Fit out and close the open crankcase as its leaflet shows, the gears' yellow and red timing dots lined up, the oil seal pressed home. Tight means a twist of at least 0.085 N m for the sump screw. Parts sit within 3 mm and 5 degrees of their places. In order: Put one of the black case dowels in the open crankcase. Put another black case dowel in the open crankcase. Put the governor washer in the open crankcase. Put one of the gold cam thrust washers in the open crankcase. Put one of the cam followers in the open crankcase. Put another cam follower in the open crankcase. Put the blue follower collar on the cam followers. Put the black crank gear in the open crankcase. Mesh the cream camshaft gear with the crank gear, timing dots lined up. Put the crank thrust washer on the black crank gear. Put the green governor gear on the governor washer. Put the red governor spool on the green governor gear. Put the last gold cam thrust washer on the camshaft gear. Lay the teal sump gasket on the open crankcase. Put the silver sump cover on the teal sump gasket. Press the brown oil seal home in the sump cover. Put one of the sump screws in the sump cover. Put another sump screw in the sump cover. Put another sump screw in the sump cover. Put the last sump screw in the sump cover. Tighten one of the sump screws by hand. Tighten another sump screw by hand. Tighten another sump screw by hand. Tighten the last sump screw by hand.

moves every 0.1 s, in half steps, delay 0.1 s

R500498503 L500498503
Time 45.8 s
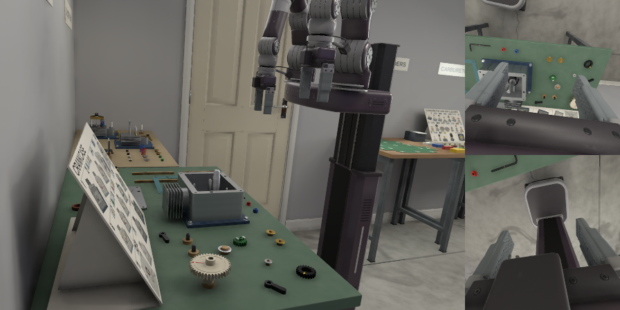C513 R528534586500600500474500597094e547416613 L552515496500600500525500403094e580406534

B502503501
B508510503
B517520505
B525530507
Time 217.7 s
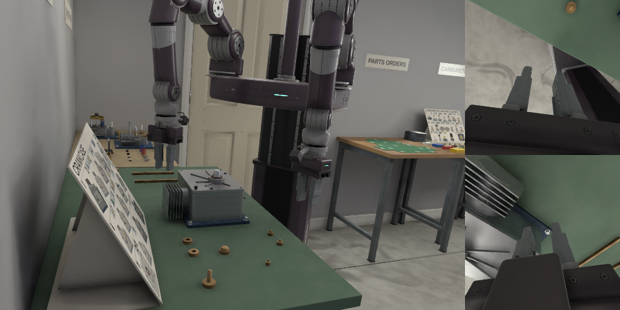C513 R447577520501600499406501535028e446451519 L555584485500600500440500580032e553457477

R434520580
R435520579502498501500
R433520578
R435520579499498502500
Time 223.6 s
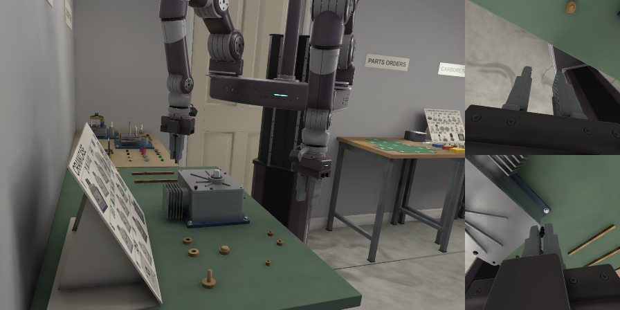C513 R461570525498600500402498522009e455444520 L555584485500600500441500580032e552457477

R589480443500498497500
R589480443500496497500
R591484444
R592488445498496499500
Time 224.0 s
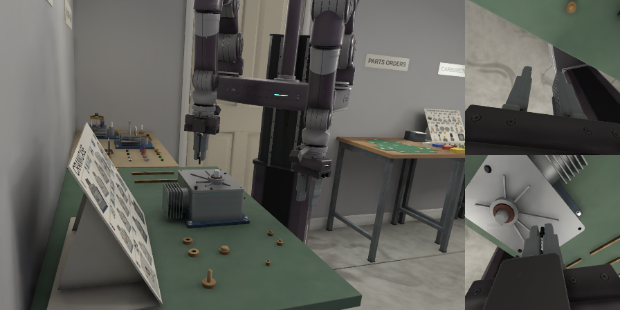C513 R481566513499600501402499520009e478440512 L555584485500600500441500580032e552457477

R592496445
R591506447500498497500
R586518451500498497500
R577528454
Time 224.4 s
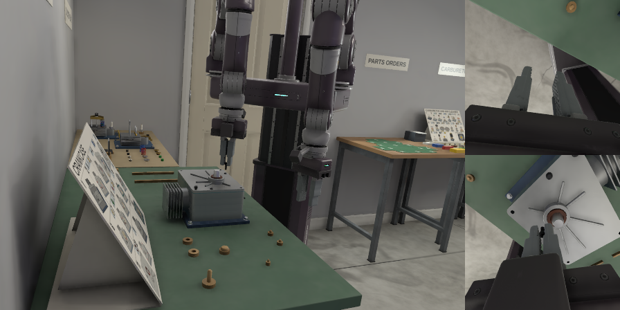C513 R501566502500600500402500519009e498440510 L555584485500600500441500580032e552457477

R553530466498498499500
R530526482
R513514492e511518498
Re504506505
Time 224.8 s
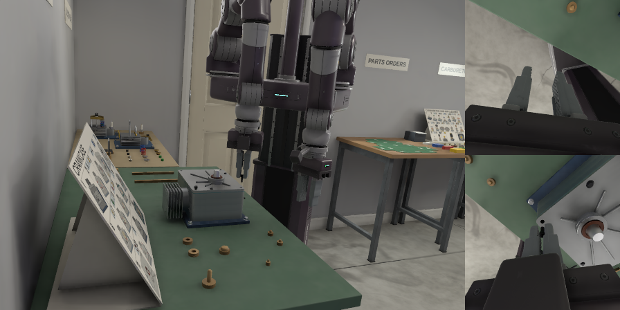C513 R511573497500600500402500518009e508447507 L555584485500600500440500580032e552457477

hold
hold
hold
hold
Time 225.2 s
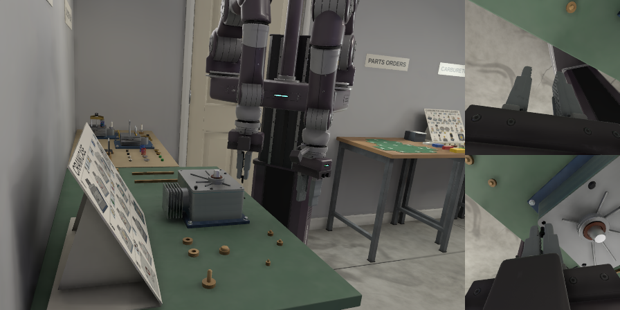C513 R511573496500600500402500518009e508447507 L555584485500600500440500580032e553457477

R499500502
R498500503
hold
hold
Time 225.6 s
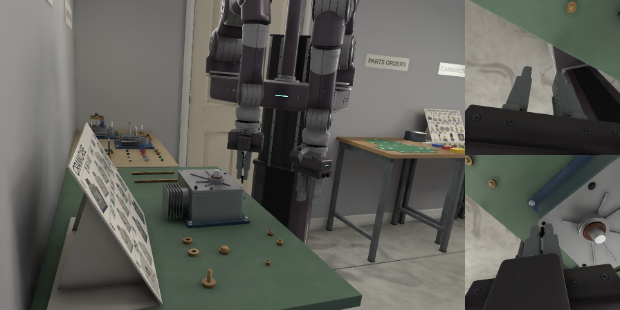C513 R511573496500600500402500518009e508447507 L555584485500600500441500580032e553457477

hold
R498508503
R498518503
R499520502
R500516503
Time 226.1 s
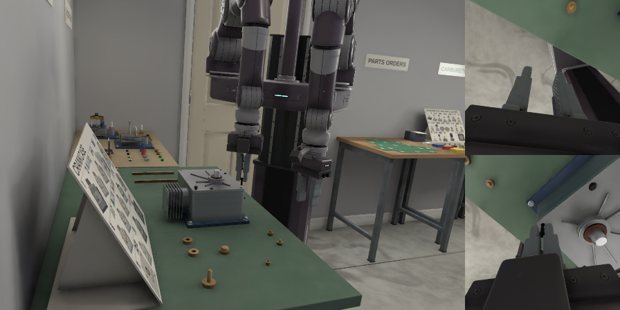C513 R511575496500600500402500518009e508449506 L555584485500600500441500580032e553457477

R500508503
hold
hold
R499502502
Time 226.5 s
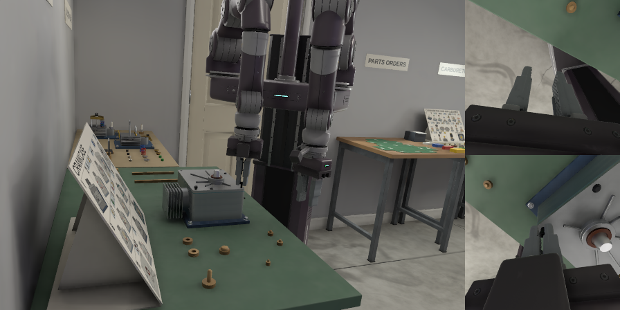C513 R511577496500600500402500518009e508451506 L555584485500600500441500580032e553457477

R499508502
R499510502
R499508504
R499508504
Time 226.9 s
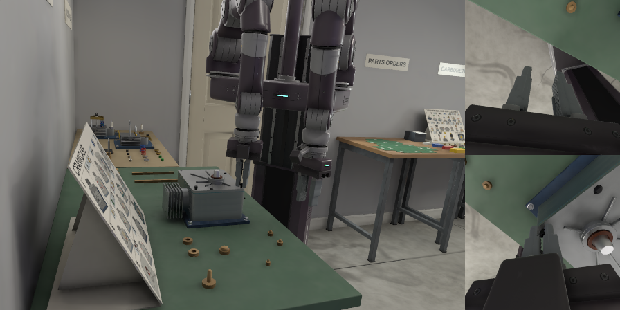C513 R511579496500600500402500518009e508453506 L555584485500600500441500580032e553457477

hold
hold
R499506502
R500502500
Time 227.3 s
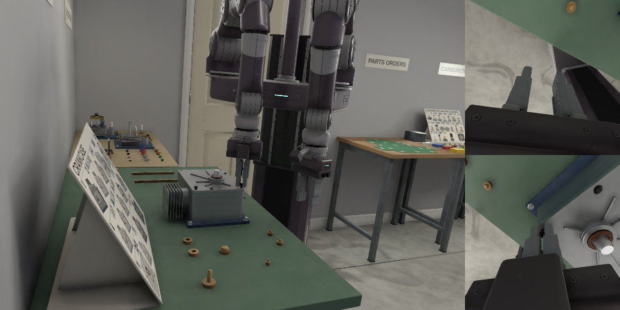C513 R511579496500600500402500518009e508453506 L555584485500600500441500580032e553457477

hold
R502502501
R502502504
R501502506
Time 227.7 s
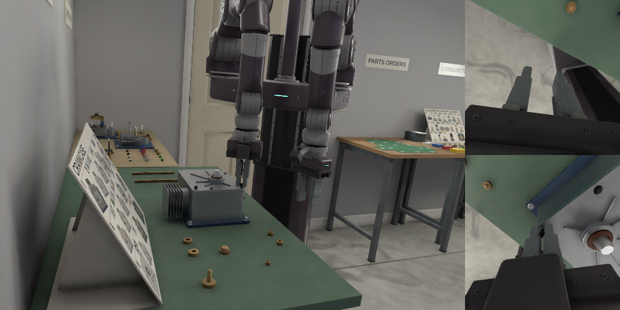C513 R511579496500600500402500518009e508453506 L555584485500600500441500580032e553457477

R500502507
R497502508
R497502505
R497500500
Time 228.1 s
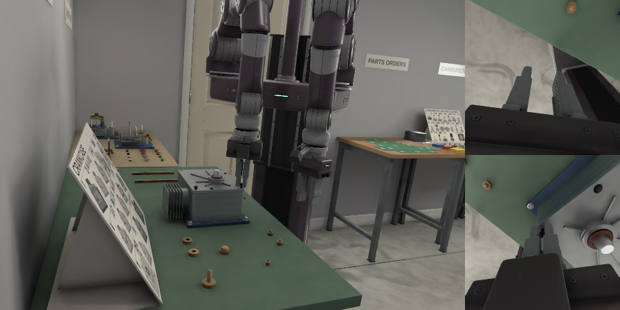C513 R511579497500600499402500518009e508453506 L555584485500600500441500580032e553457477

R497500500
R500502500
hold
R500502500
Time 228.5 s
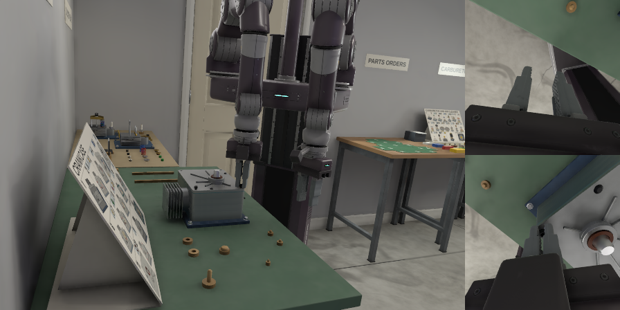C513 R511579497500600500402500518009e508453506 L555584485500600500441500580032e553457477

hold
hold
R500502500500500500512
hold
hold
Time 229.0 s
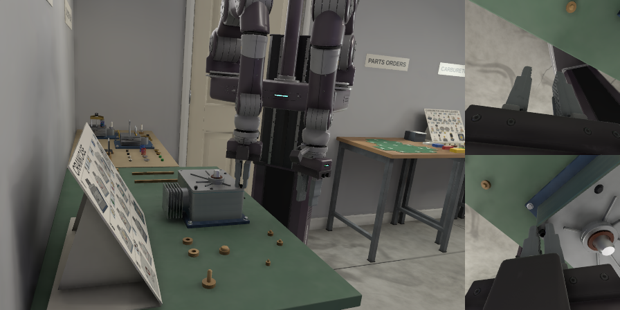C513 R511580496500600500402500518021e508454506 L555584485500600500441500580032e553457477

hold
R498488506
R495472507
R482458515500500500508
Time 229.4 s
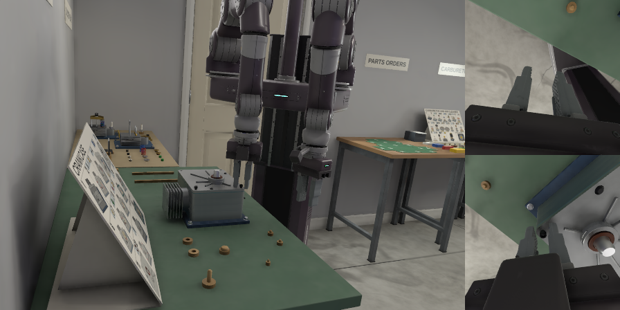C513 R511579497500600500402500518020e508453506 L555584485500600500441500580032e553457477

R463452525
R445460537
R432474548
R424488556
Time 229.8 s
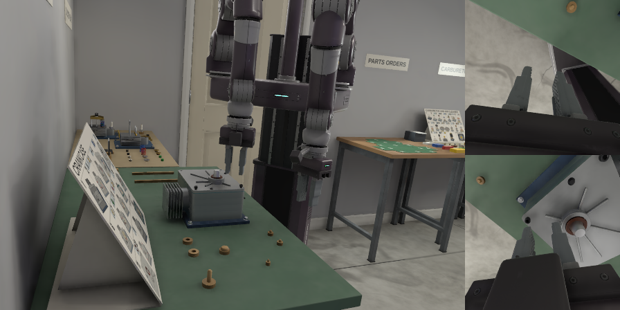C513 R501569502500600500402500518028e498443511 L555584485500600500440500580032e553457477

R416498561
R413502561
R413506561
R415510562
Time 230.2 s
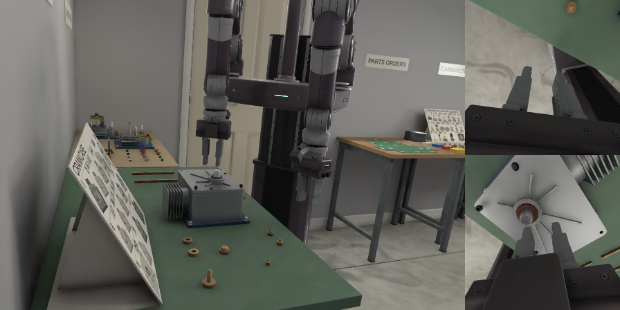C513 R485569512501600500402501518028e485442512 L555584485500600500440500580032e553457477

R415514562
R413518561
R413520561e388524544
R412520558e393524554
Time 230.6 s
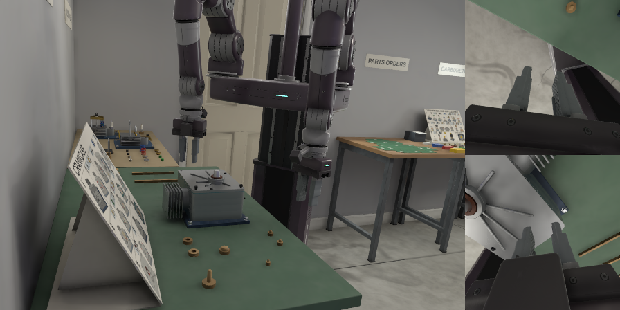C513 R466572525501600500402501518028e462446518 L555584485500600500440500580032e553457477

R415520558e401522565
R417522559500500503500e410524571
R415526558
R415528555
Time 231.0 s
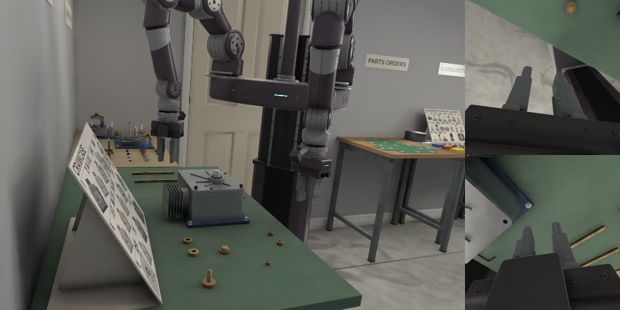C513 R447576537501600500402501517028e439450531 L555584485500600500440500580032e553457477

R416530556502500501500
R416530556
R415530555
R415528555
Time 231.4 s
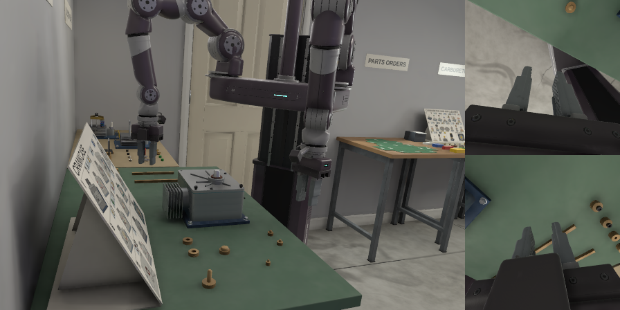C513 R426584551501600500402501517028e423458552 L555584485500600500441500580032e553457477

R416528556
R420528554499500502500
R424528549
R441526539
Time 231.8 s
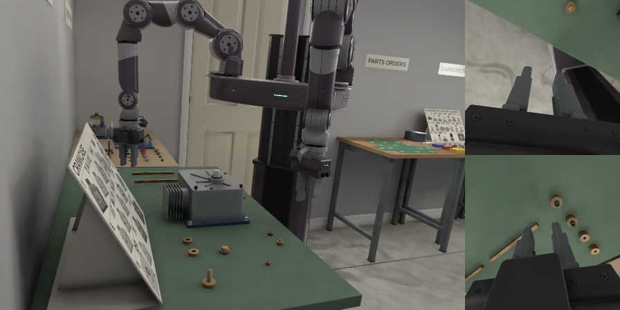C513 R410589561501600500402501517028e418463563 L555584485500600500441500580032e553457477

R463524528
R482518515
R495506507
hold
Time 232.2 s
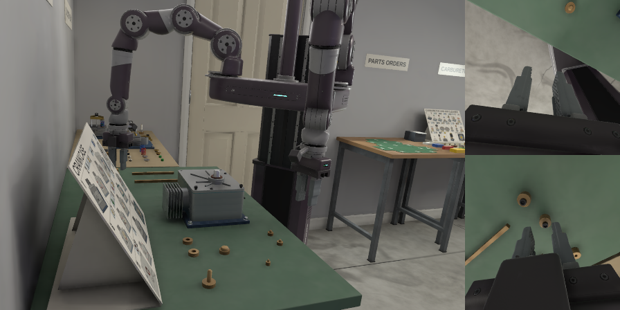C513 R400595567501600500402501517028e415469569 L555584485500600500441500580032e553457477

hold
hold
hold
hold
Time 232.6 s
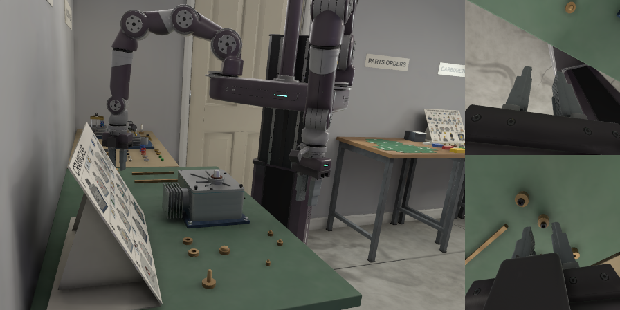C513 R400595567500600500402500517028e415469569 L555584485500600500441500580032e553457477

R504498498
hold
hold
hold
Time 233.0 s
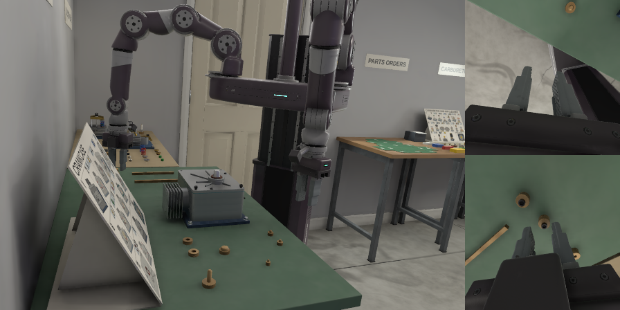C513 R400595567500600500402500517028e415470569 L555584485500600500441500580032e553457477

R500510503500500500489
R499522504
R500522503
R500514500
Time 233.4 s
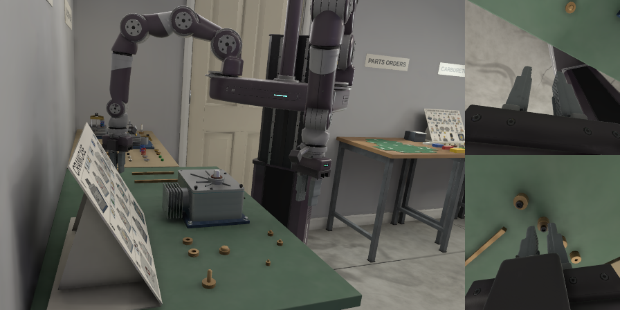C513 R400598567500600500402500517017e415472569 L555584485500600500441500580032e553457477

R502510501
R502510501
Re509510501
hold
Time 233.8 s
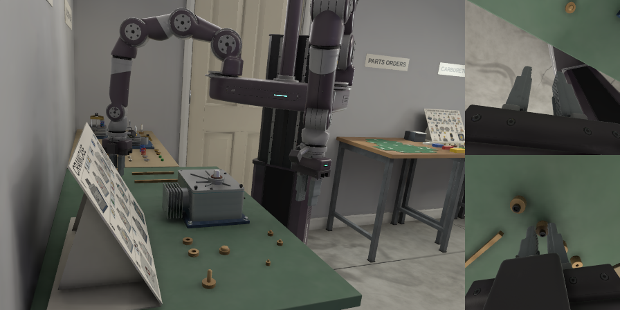C513 R400601567501600500402501517017e415475569 L555584485500600500441500580032e553457477

hold
hold
R503498500500500500483
hold
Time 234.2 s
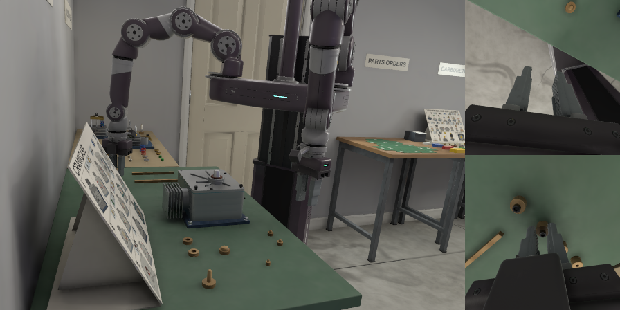C513 R400601567500600500402500517017e416476569 L555584485500600500441500580032e553457478

hold
hold
R503494502
R503478502
R506458499
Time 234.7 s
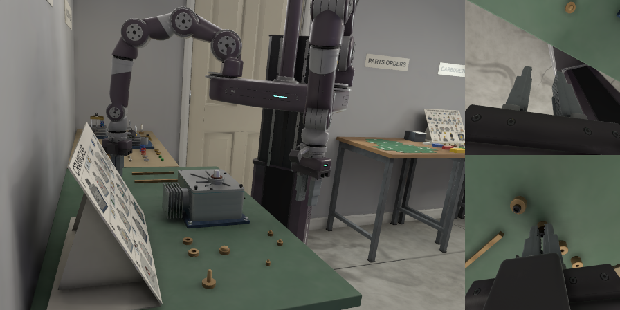C513 R400600567500600500402500517008e416476569 L555584485500600500441500580032e553457478

R519454491500494500500
R535458478500490500500
R559462465500484500500
R579464453500478500500
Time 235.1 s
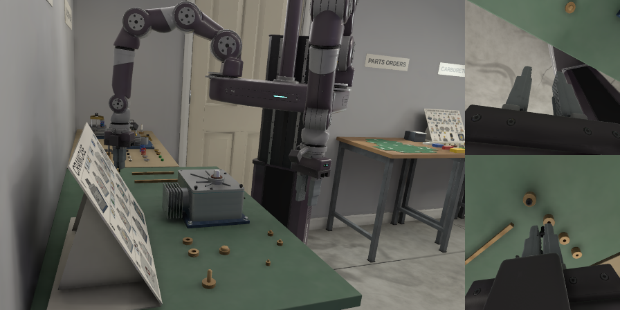C513 R405591564500600500401500512008e419464565 L555584485500600500441500580032e553457478

R588464447500474500500
R592464445500474500500
R592464445501474498500
R592464445500474497500
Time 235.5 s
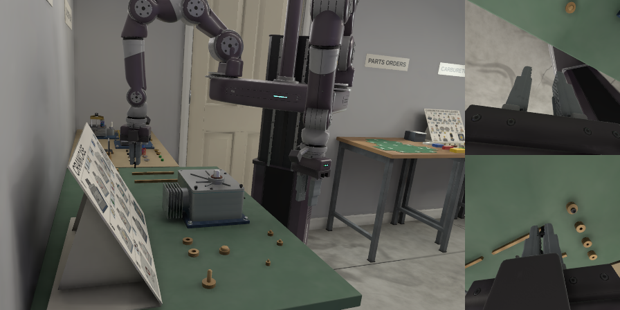C513 R421584554499600500400499496008e424458555 L555584485500600500441500580032e553457478

R592464445498474499500
R592464445498474499500
R594464444498474499500
R592466445500474497500
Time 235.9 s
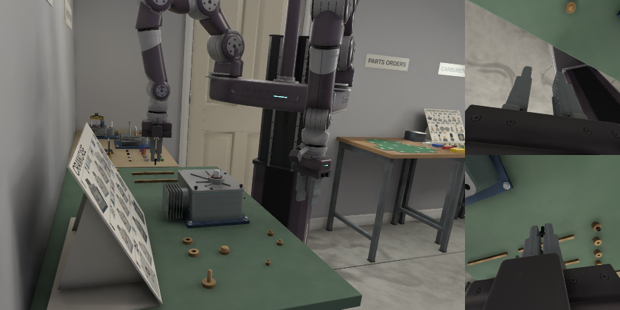C513 R441577542499600501403499476008e437450538 L555584485500600500441500580032e553457478

R583474451500476497500
R570486459498480499500
R547502472498486499500
R526512484500492497500
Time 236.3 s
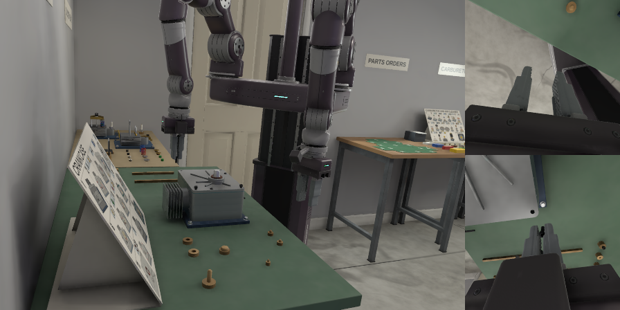C513 R461571530499600501409499458008e458446523 L555584485500600500441500580032e553457478

R510510492
R503504500498500499500
hold
hold
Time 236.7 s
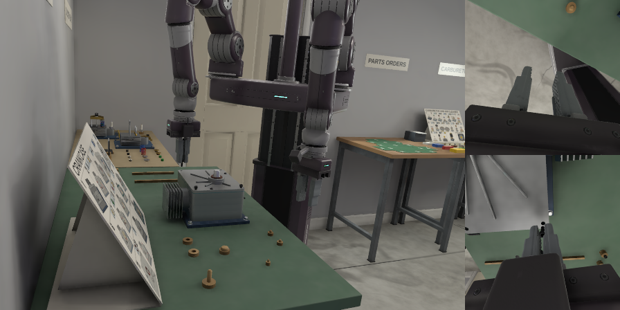C513 R463573528500600500410500456008e459447521 L555584485500600500441500580032e553457478

hold
hold
hold
R499500502
hold
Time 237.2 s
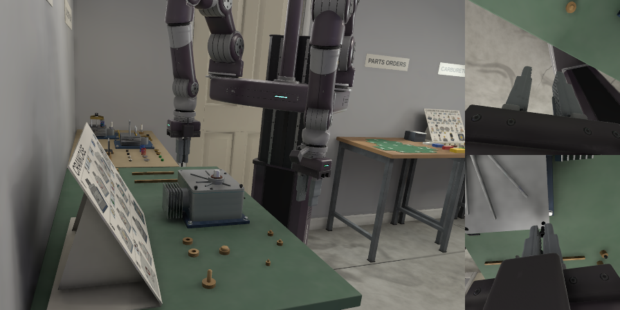C513 R463573528500600500410500456008e459447521 L555584485500600500440500580032e553457478

hold
hold
R502508501
R503518502
